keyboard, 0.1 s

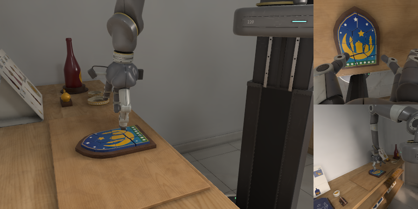R -124 286 777, -13 99 8, -30 -11 95, 92, tips 0 -60 176, 30 122 159, 0 56 178, -30 121 160. Camera 387, 0 31 95, 100 1 0

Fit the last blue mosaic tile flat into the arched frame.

> a1 r5 w4 e1 j4 x2
